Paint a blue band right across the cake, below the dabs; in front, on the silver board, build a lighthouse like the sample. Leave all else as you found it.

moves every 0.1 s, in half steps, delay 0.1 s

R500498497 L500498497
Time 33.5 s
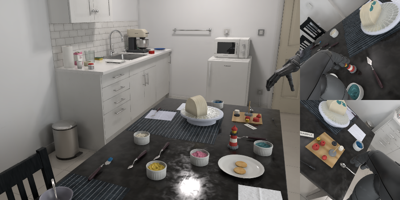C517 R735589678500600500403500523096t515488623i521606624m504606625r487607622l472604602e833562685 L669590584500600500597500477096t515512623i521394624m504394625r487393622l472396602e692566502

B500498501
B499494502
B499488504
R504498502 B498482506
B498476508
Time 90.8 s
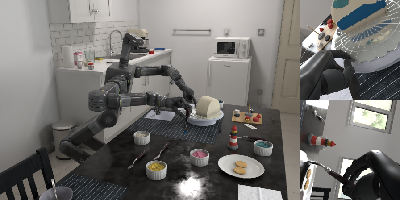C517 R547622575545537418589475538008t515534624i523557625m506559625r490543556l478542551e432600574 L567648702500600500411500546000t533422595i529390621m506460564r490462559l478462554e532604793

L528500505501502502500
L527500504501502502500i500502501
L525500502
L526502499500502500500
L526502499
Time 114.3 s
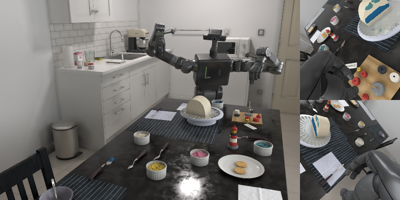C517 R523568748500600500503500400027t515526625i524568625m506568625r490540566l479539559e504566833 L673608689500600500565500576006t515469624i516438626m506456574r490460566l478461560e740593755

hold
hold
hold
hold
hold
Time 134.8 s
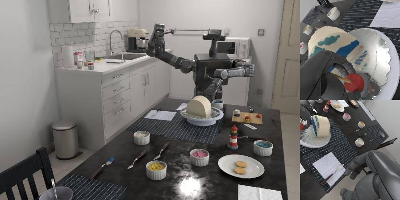C517 R522568749500600500503500400027t515526625i524568625m506568625r490540566l479539559e504566833 L596642679500600500577500564035t515479625i524429626m506430625r490457556l478458551e681595737

Lt500502500i500497500m500497500
Lt500505500i500494500m500494500r500501501l500501501
Lt500506500i500493500m500493500r500501502
L501492502m500494500r500502506l501502505
L501476502r500501504l501501504
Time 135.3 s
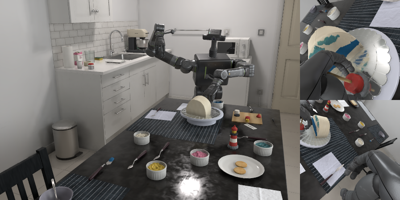C517 R522568749500600500503500400027t515526625i524568625m506568625r490540566l479539559e504566833 L596642679500600500577500564049t515485625i524421626m506422625r490458558l478460552e681595737

L503456503r500501507l501501506
L501432504
L503414503r500501504l501501504
L500400503l500500502e478448508
L505404503e482446510
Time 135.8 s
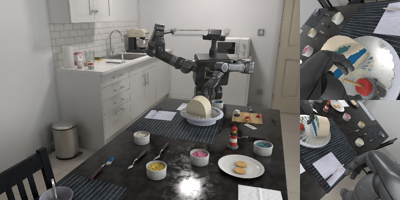C517 R522568749500600500503500400027t515526625i524568625m506568625r490540566l479539559e504566833 L596625679500600500577500564051t515486625i524421626m506420625r490460565l479461559e679587738

L521420506500502500500
L547450510502504499500t500497500i499502500m500502500
L578496515502504499500t500495500i499503500
L598538519500504500500t500498500i500502500m500502500
L606560526500506500500t500496500i500503500m500502500
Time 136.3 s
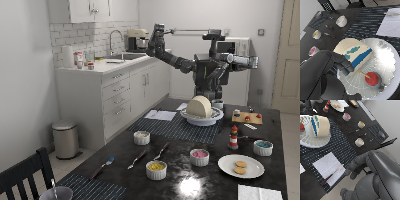C517 R522568749500600500503500400027t515526625i524568625m506568625r490540566l479539559e504566833 L609618682500600500579500562045t515483625i524423626m506422625r490460566l478461560e693584739

L604562530500506500500t500501500i500500499m500501500e614534511
L601564532501506502500e608532519
L599564534501506502500i500499500
L599568537502506499500
L596566536502506499500
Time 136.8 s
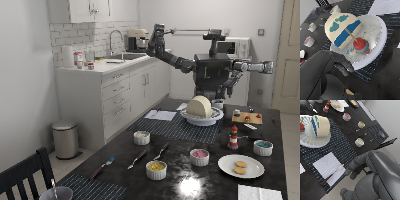C517 R522568749500600500503500400027t515526625i524568625m506568625r490540566l479539559e504566833 L635635690500600500582500558046t515484625i524423625m506423625r490460566l478461560e722594744

L589564537
L578558536500504500500
L559546529500504500500e553520534
L541532520
L519512510
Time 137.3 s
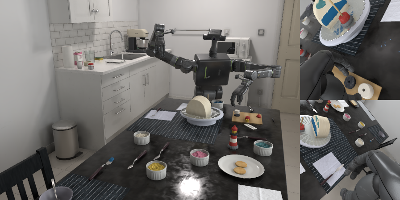C517 R522568749500600500503500400027t515526625i524568625m506568625r490540566l479539559e504566833 L652648697500600500583500555046t515484625i524423625m506423625r490460566l478461560e736601753

L508502504
L501498502
hold
hold
L501506502
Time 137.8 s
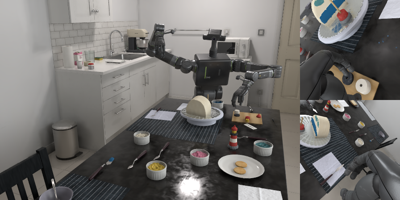C517 R522568749500600500503500400027t515526625i524568625m506568625r490540566l479539559e504566833 L653649698500600500584500555046t515484625i524423625m506423625r490460566l478461560e738601754

L500520503
L501536504
L501544504t500499500i500501500
L503542503t500494500i500505500m500505500
L501532502
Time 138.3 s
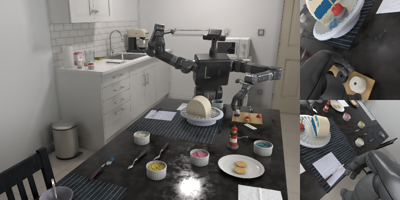C517 R522568749500600500503500400027t515526625i524568625m506568625r490540566l479539559e504566833 L653658698500600500584500555043t515483625i524425625m506424625r490460566l478461560e738606754

L501518502t500494500i500505500m500505500
L501506502t500495500i500505500m500505500
Lt500495500i500505500m500505500
Lt500495500i500505500m500505500
Lt500498500i500501500m500501500
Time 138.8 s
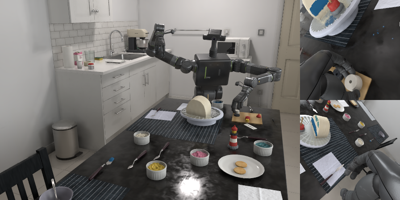C517 R522568749500600500503500400027t515526625i524568625m506568625r490540566l479539559e504566833 L653661698500600500584500555030t515476625i524431626m506431626r490460566l478461560e738607754

Lt501493498i500502499m500502499l501500499
Lt501488497i499504499m500504498r500500497l501500497
L501494502t501487497i499506499m500505498
L501478502r500500497
L498456501i499507498m500506498r500500497l501500498
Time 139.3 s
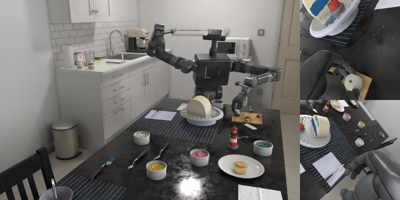C517 R522568749500600500503500400027t515526625i524568625m506568625r490540566l479539559e504566833 L653659698500600500584500555028t515475624i524431626m506431625r490460563l479461557e738607754

L490432495l501499498e489464491
L473420486500498500500t501488497r500500497l500500498
L444414471r500499497l500500498
L422420464500496500500
L407420458500494500500r500499497l500499498
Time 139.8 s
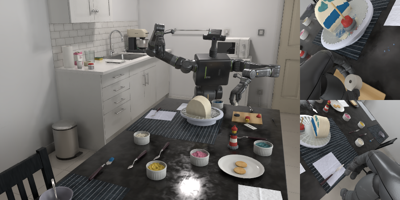C517 R522568749500600500503500400027t515526625i524568625m506568625r490540566l479539559e504566833 L645643693500600500583500556028t515475624i524432625m506432625r490460559l479460554e733599750

L405424462500494500500e403454459
L403426466498494501500e398452466
L400428469497494500500r500499499l500499499e391456474
L396432473497494500500e383462479
L396438476498494501500e380464489
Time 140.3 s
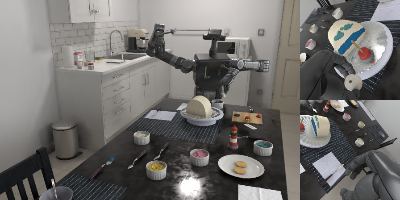C517 R522568749500600500503500400027t515526625i524568625m506568625r490540566l479539559e504566833 L617622683500600500580499561028t515475624i524432625m506432625r490458557l478459552e701586739

L401444479498494501500r500498499l500499499
L412454486
L437474493
L459492498498498501500
L483510499
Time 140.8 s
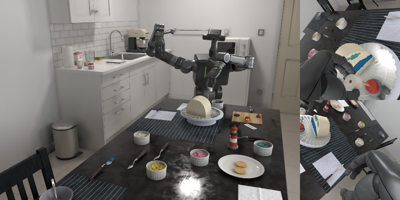C517 R521568749500600500503500400027t515526625i524568625m506568625r490540566l479539559e504566833 L597614679500600500578500563028t515475624i524432625m506432625r490457556l478458551e677582740

L496518501500498500500
L501514502
hold
L501498502498500501500
hold
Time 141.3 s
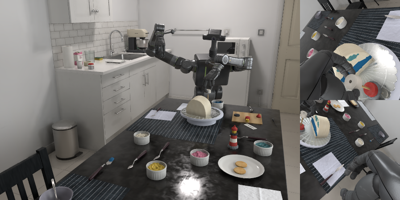C517 R522568749500600500503500400027t515526625i524568625m506568625r490540566l479539559e504566833 L596617679500600500577499564028t515475624i524432625m506432625r490457556l478458551e677583739

hold
L504500502
L505502503
L505508503
L503514503
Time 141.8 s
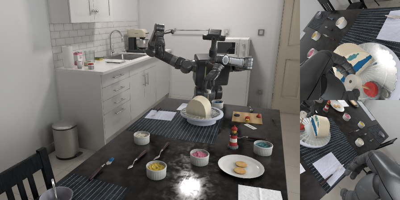C517 R522568749500600500503500400027t515526625i524568625m506568625r490540566l479539559e504566833 L596618679500600500577500564028t515475624i524432625m506432625r490457556l478458551e678584739

L501520502
L501520502
L503528503
L503540503e505516496
L503552503e505520496
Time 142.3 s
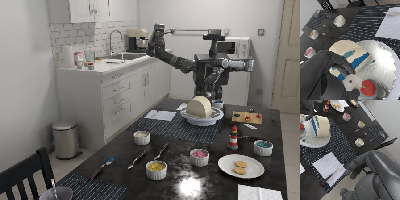C517 R522568749500600500503500400027t515526625i524568625m506568625r490540566l479539559e504566833 L596624679500600500577500563028t515475624i524432625m506432625r490457556l478458551e679586738

L503552500
L501546502
L503536503t500489497
L503520503t500495499i500503499m500503499
L503510503t501500500i500499500m500499500
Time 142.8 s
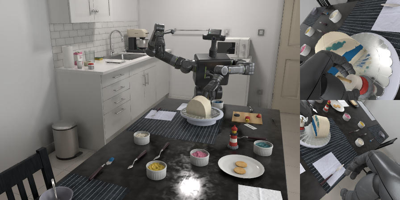C517 R522568749500600500503500400027t515526625i524568625m506568625r490540566l479539559e504566833 L596636679500600500577500564029t515475624i524432625m506432625r490457556l478458551e681593737

L501502502t500501500
Lt500501500i500498500m500498500
Lt500502500i500498500m500498500
Lt500503500i500497500m500497500
Lt500507500i500494500m500494500r500501502l500500502
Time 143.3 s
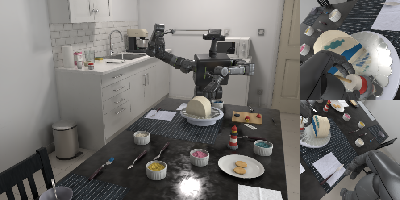C517 R522568749500600500503500400027t515526625i524568625m506568625r490540566l479539559e504566833 L596637679500600500577500564033t515477625i524429625m506429625r490457556l478458551e681593737

Lr500502506l501502505
L501486504t500504500i500496500m500496500r500502504l501503506
L501468504r500502507l500501503
L500442503l500500502
L501422502r500501505l500500502
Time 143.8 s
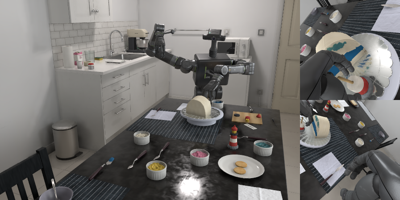C517 R522568749500600500503500400027t515526625i524568625m506568625r490540566l479539559e504566833 L596631679500600500577500564046t515484625i524423625m506423625r490460564l478460556e680590738

L501408502
L504402502t500499500m500501500l501501503e479448512
L526430494500506500500t500497500i500501500l501501502
L563476481500514500500t501492499i500503500m500503499r500499498l501500500
L592522469500520500500t500498500i500501500m500501500r499500500l501500500
